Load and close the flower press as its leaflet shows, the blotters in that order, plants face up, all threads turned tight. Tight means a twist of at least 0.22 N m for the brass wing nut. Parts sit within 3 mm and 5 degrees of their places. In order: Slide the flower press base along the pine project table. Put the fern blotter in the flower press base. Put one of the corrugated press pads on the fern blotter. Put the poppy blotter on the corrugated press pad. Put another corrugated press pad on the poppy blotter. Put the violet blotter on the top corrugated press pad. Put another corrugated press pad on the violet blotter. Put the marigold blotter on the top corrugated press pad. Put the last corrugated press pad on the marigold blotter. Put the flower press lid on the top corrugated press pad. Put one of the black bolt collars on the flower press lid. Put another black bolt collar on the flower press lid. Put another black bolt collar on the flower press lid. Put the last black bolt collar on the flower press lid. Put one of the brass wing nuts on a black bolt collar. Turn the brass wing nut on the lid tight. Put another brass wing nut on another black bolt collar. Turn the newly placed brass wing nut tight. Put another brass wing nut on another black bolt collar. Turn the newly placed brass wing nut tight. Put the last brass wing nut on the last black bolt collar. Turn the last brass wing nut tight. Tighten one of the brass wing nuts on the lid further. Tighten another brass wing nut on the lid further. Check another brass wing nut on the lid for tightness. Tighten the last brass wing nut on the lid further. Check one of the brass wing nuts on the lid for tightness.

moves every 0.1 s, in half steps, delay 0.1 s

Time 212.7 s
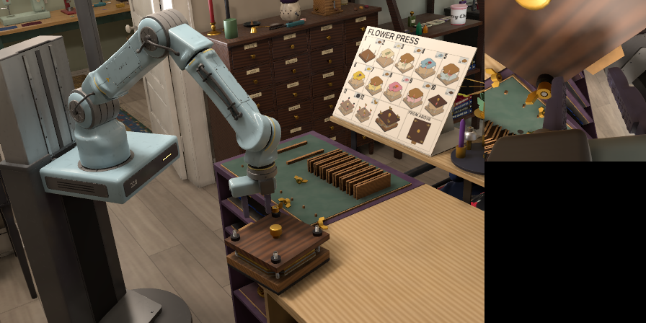C525 R495671548500600500402500478041e445567585

R516500537
R531502526
R539502512e514518501
R540502500e514522495
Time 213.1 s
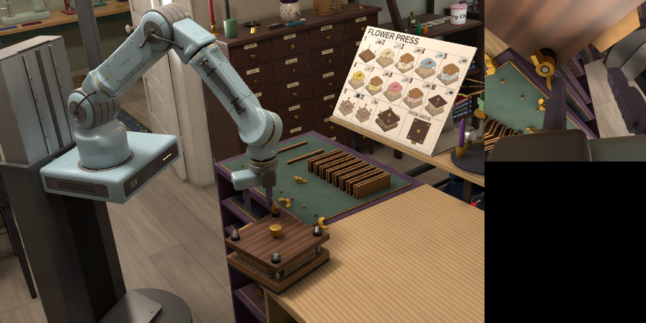C525 R497671555500600500402500479041e447565589

R533500480
R524500467
R512500455
R502500454
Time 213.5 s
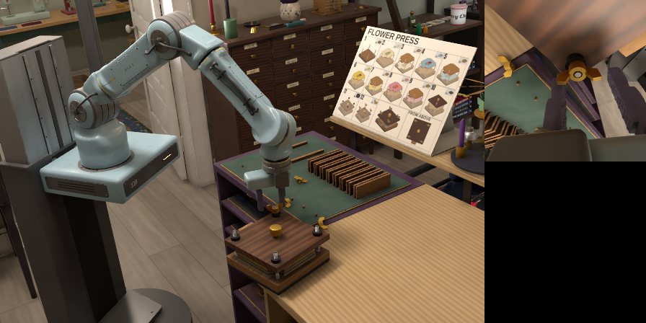C525 R504671553500600500402500478041e450570587

R486502463
R471502476
R461500488
R460500500
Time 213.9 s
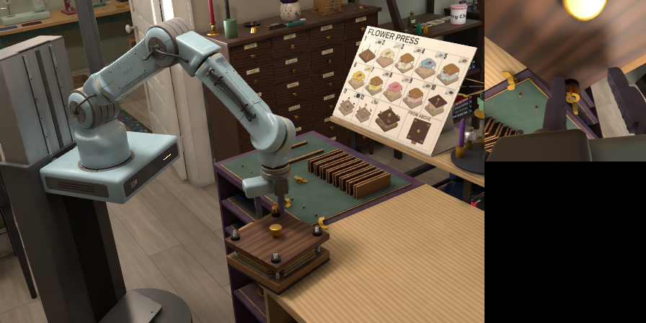C525 R502671545500600500402500478041e448572583

R465500520
R476500535
R488500545
R498500546
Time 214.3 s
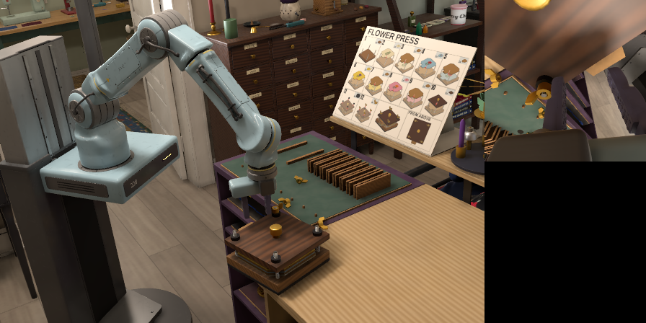C525 R495671548500600500402500478041e444567584

R516500535
R529500524
R537500510
R540500500
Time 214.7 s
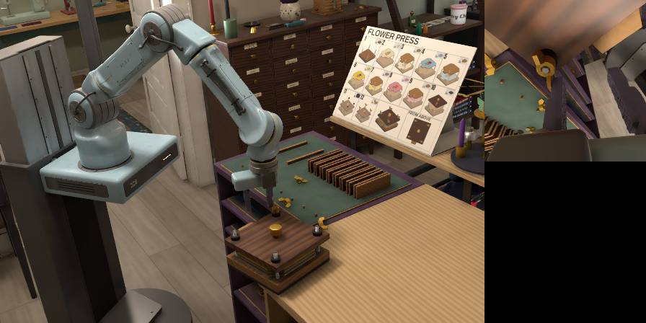C525 R498671556500600500402500479041e448566589

R535502482
R524502465
R512500455
R500500454
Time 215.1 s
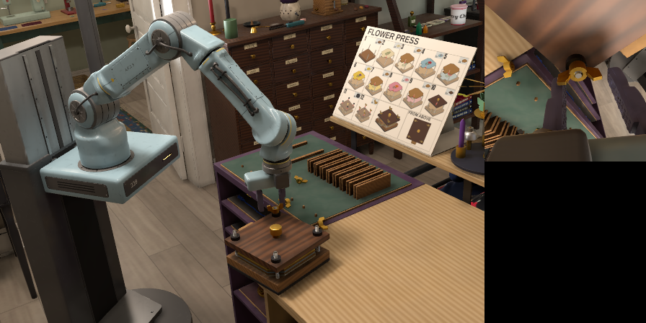C525 R505671553500600500402500478041e450571588

R484500465
R471502474
R461502488
R460500500
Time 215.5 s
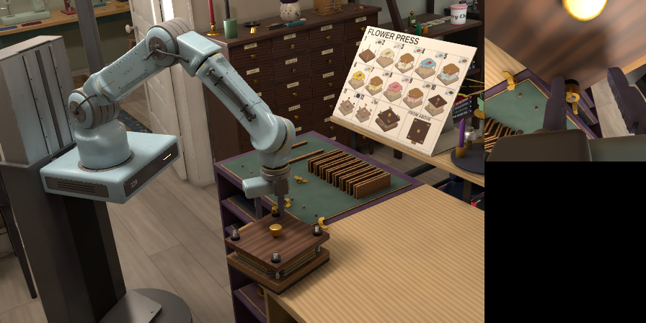C525 R502671545500600500402500478041e448572583

R465500520
R476500535
R490500543
R500500544
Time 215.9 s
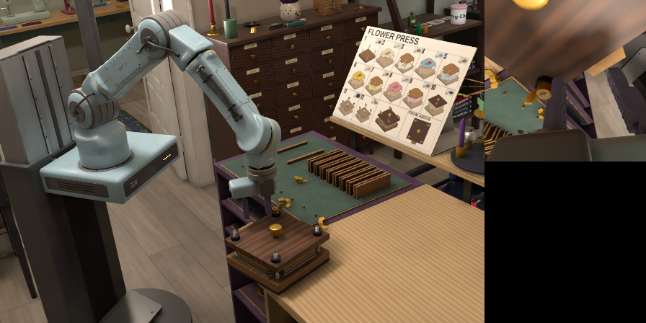C525 R495672548500600500402500478041e445567585

R516500537
R529500526
R537502512
R540500500
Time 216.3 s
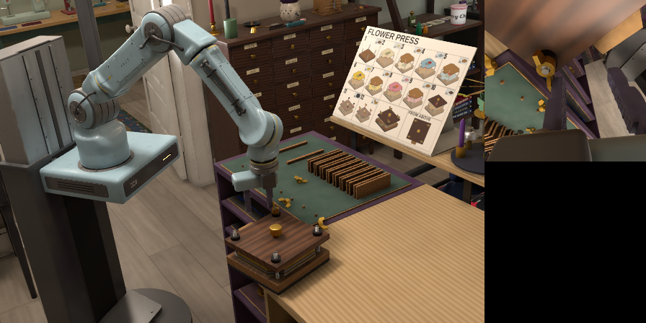C525 R498672556500600500402500479041e447566589

R533500480
R524502469
R513502475
hold
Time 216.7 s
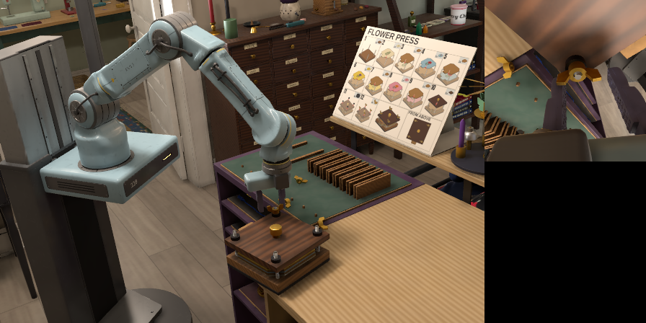C525 R504672553500600500402500478041e450571588

hold
hold
R502488500500500500510
R504476500
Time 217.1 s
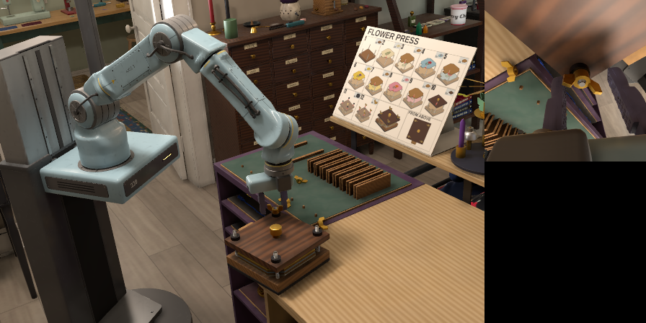C525 R505672552500600500402500478041e450571587

R504468500
R502472504502500500500
R499488520512506497500
R494504538526514493500
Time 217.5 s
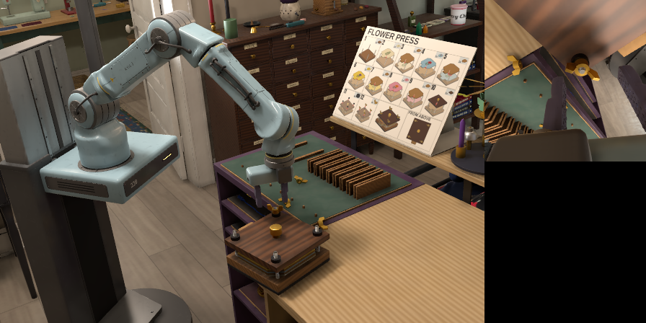C525 R506666552500600500402500478051e449569588

R490516567547528487500
R489516593565540483500e448506435
R495518596571552480500e442516423
R502522584569558480500
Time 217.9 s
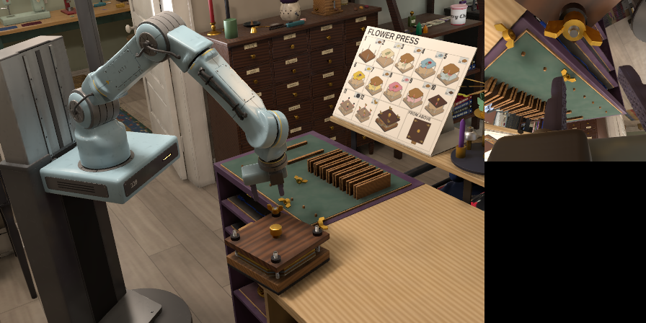C525 R504668566512594531401512500051e442569580

R508536570567564480500
R511550550561568485500
R507560528553566489500
R505564512544560494500
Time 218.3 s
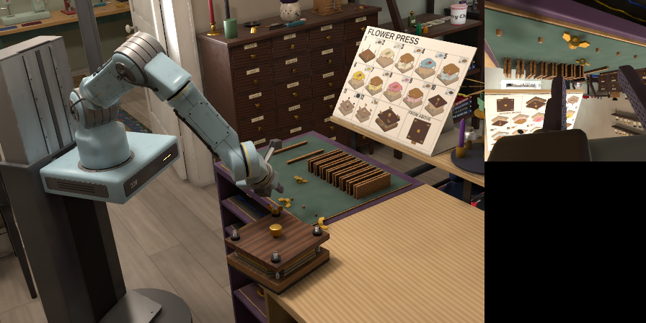C525 R506676581545568558415513551051e431579562

R502550502528542497500
R500534502516526499500
R498516500508512500500
hold
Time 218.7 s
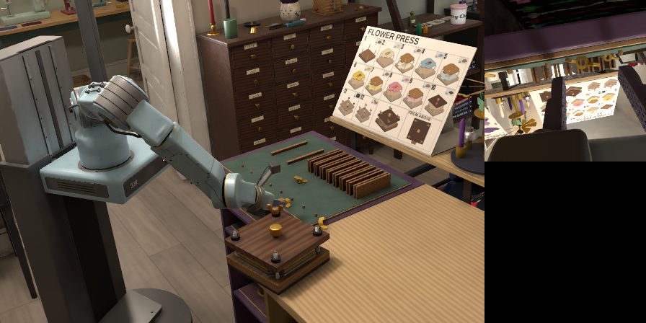C525 R506686582566553554437500577051e421596549

hold
hold
R508506504
R517510509
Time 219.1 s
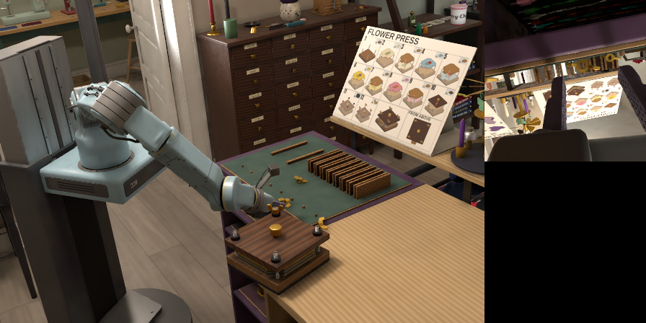C525 R506687582567552553438499578051e419598548

R521514515
R521514515
R515512511500498500500
R506508508
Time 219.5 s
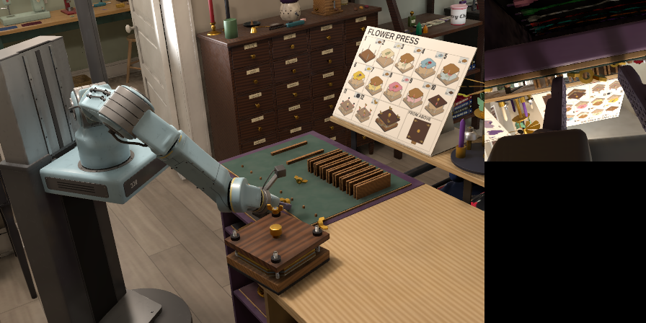C525 R511690585567552553438499578051e423601548

R502504506
hold
hold
hold
R500504502500500500480
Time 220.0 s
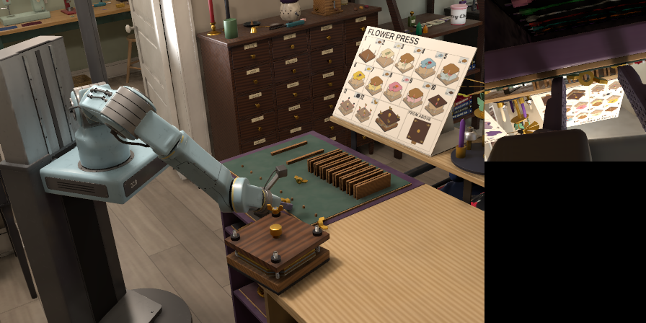C525 R511690585566552554437499578051e424602549

hold
hold
hold
hold
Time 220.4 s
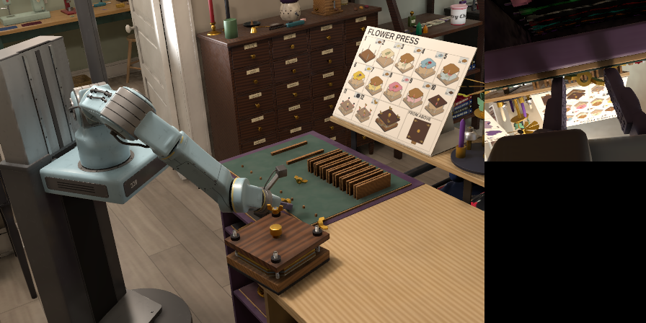C525 R511690585567552554438499578038e424602549

hold
R500504502500500502490
hold
hold
hold
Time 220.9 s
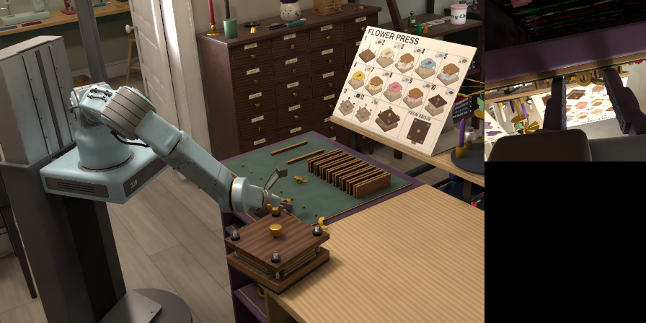C525 R511690585566552554438499578037e424602549

hold
R500492502
R502478500498500500500
R506454492492496500500
R511440481484492499500
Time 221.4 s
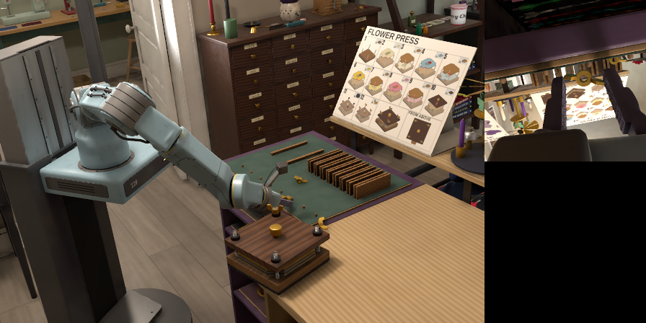C525 R511687585566553553437500578037e424600549

R520444469476488499500
R524460459470486500500
R528466452468484498500
R526470455468484498500
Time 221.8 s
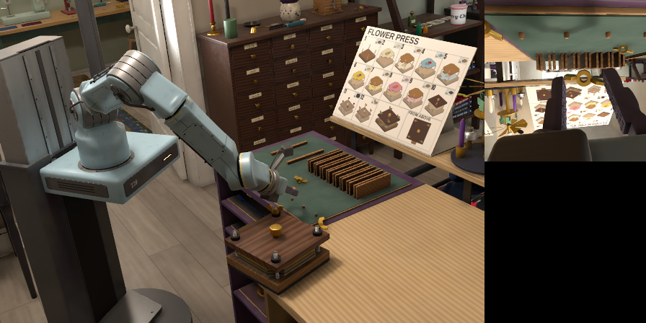C525 R516676578562562548430515570037e429584558

R524472453468484500500
R523472451466484500500
R521472449468484500500
R519474447468484500500
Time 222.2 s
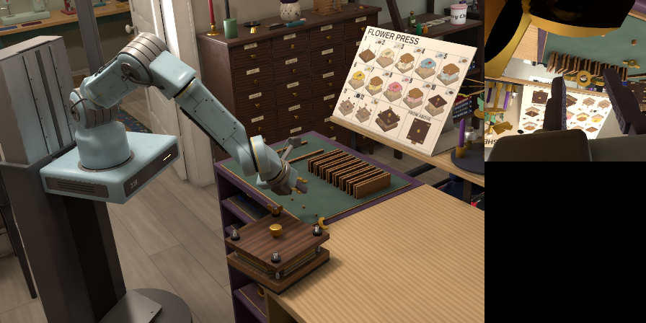C525 R521670568557572539422531555037e435577566

R517476447468482502500
R515480449468482502500
R513482447468482502500
R511482445468482502500
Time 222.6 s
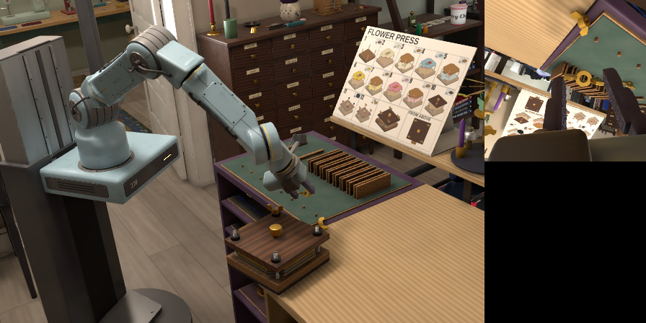C525 R524665556551581528416541535037e439575572

R511484447470482502500
R509488447470482504500
R505490444468480504500
R503492444468482504500
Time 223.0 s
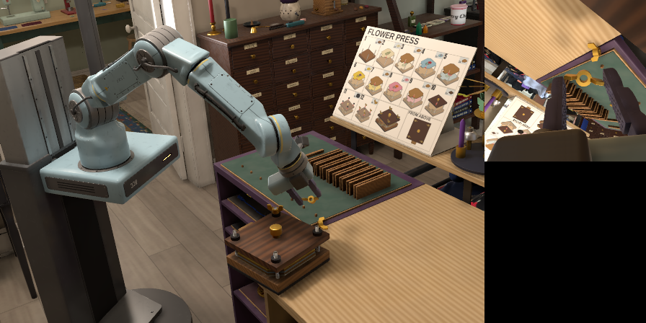C525 R526661544547587515412545512037e443575575

R501494446468482504500
R499496448468480506500
R493498446468480506500
R487500447470482506500
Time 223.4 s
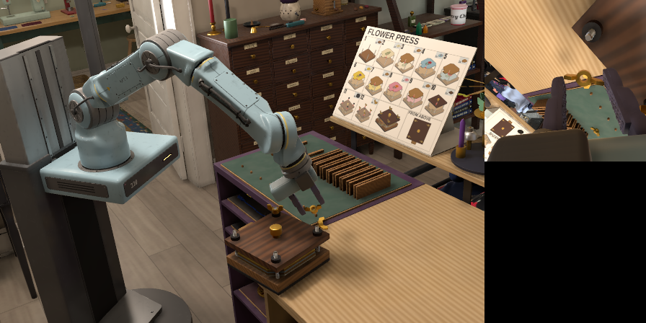C525 R526660533542591501410542489037e445578576

R479502447470482506500
R473502449470482506500
R463502450468482508500
R457502452468482508500
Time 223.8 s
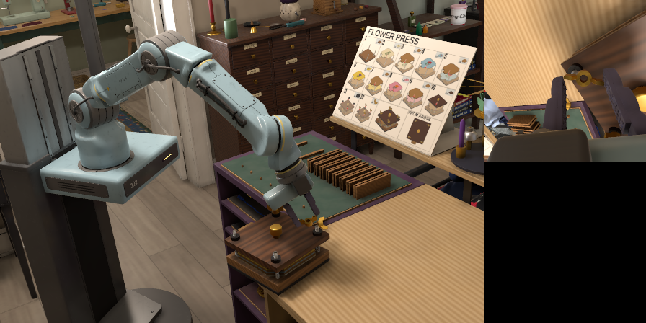C525 R521661521539591486412533467037e445578575

R452502455468480510500
R446502455470480510500
R444502457470482510500
R444504459470484510500
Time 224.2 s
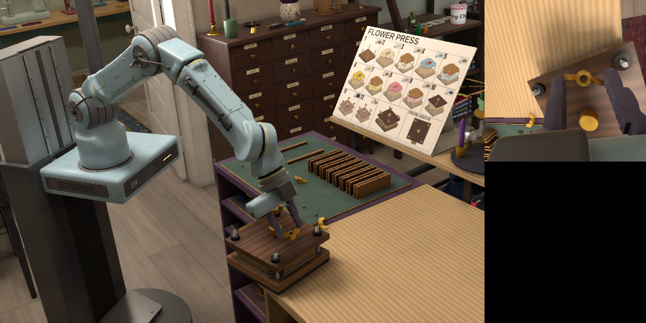C525 R510661511537588470416517448037e441574574

R461512474480488507500
R479518487490494505500
R494512496
hold
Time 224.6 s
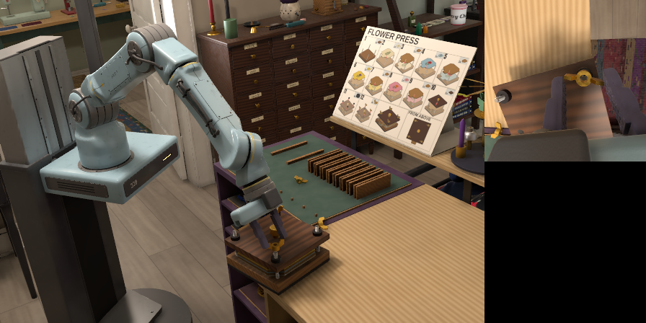C525 R503664506535586462420507441037e439572573

hold
R498502502
R498504504
R500504504
R500506502
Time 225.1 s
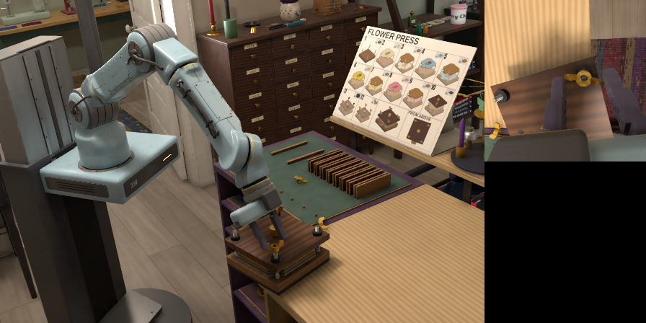C525 R503664506535586462419507441037e439572573

hold
hold
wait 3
R500500498
R500502498
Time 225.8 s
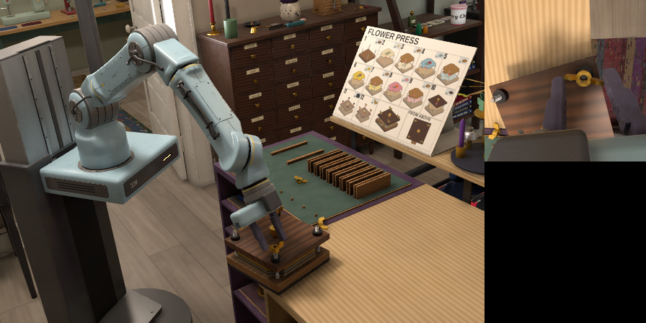C525 R503665507535586462419507441037e439573573

hold
R500504500
hold
R500504500
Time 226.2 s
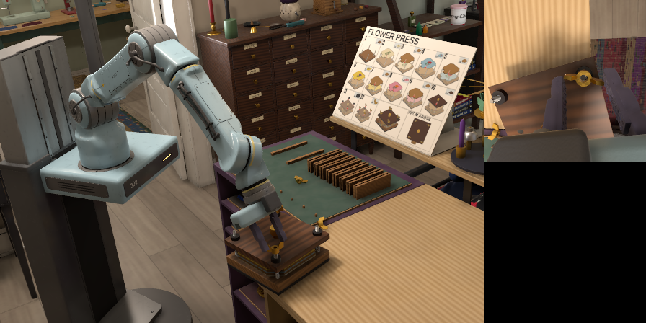C525 R503666506535586462419507441037e439573573

R500504500
R500506500
R500510500
R500510500
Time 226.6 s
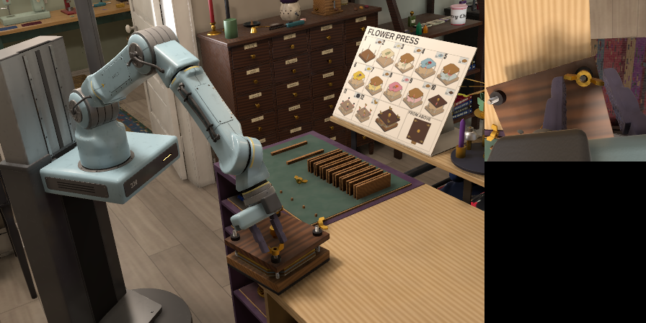C525 R503667506535586462419507441037e440574573

R500506500
R500502500500500500504
R500500500
hold
